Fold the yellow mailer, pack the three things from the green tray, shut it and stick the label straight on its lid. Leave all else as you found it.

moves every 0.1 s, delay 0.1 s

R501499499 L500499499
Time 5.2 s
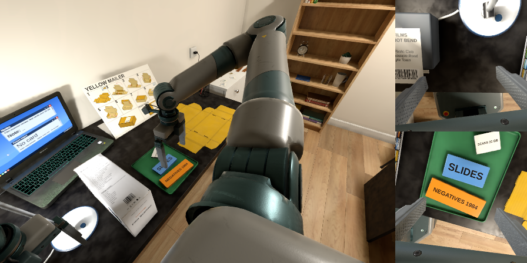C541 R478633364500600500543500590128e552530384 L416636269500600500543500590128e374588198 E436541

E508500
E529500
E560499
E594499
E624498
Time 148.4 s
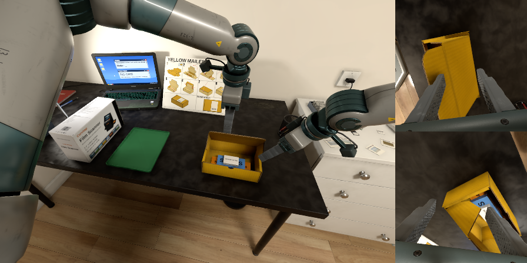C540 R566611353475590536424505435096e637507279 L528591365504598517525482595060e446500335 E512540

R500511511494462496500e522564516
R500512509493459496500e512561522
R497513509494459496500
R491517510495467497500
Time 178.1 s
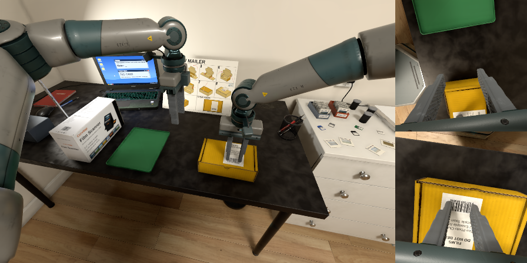C540 R536624354500600500402500521034e596512312 L484590374500600500521500598060e407525339 E512540

R501504498
hold
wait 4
L502499499
hold
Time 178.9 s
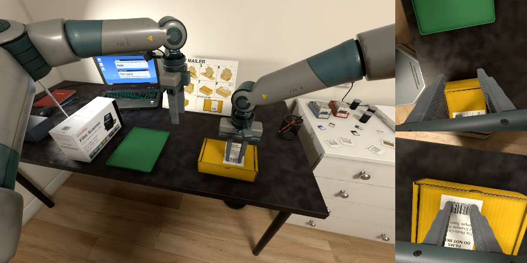C540 R536625354500600500402500521034e595512312 L484590374500600500521500598060e407525339 E512540

hold
hold
hold
R502483499
R505465501500498501500
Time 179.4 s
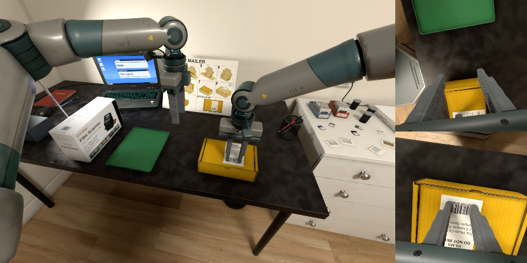C540 R536625354500600500402500521034e595512312 L484590374500600500521500598060e407525339 E512540

R515448512502489504500
R527442522504479508500
R539443533505470511500
R545447537506466513500
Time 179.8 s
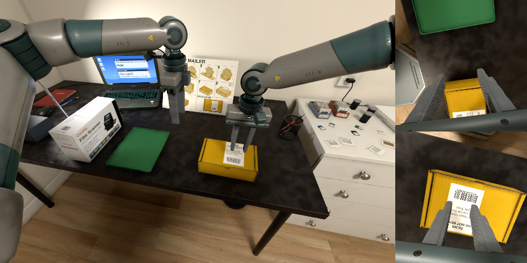C540 R542609359494600503400494504034e606509306 L484590374500600500521500598060e407525339 E512540

R544454536506467512500e546519483
R538462530506472510500
R525474519504480507500
R513486510
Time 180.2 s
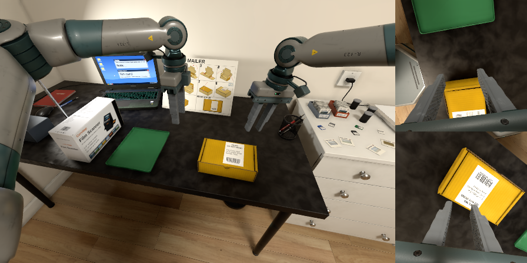C540 R554596369481598504405483473034e619514301 L484590374500600500521500598060e407525338 E512540

hold
hold
hold
hold
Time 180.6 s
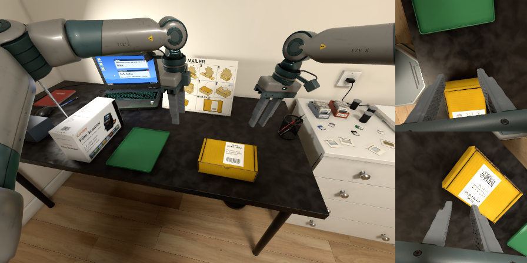C540 R555595371480598504407482468034e620515301 L484590374500600500521500598060e407525338 E512540

hold
hold
hold
hold
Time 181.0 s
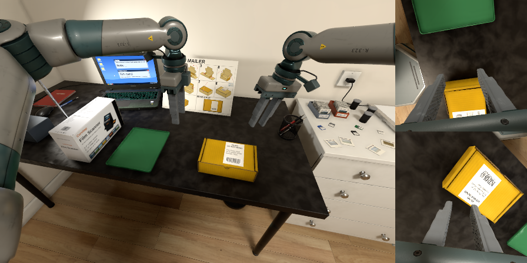C540 R555595371480598504407482468034e620515301 L484590374500600500521500598060e407525338 E512540

hold
hold
hold
hold
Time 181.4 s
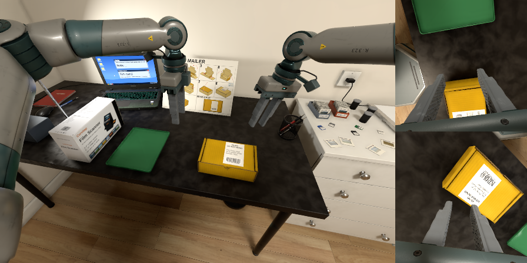C540 R555595371480598504407482468034e620515301 L484590374500600500521500598060e407525338 E512540

done
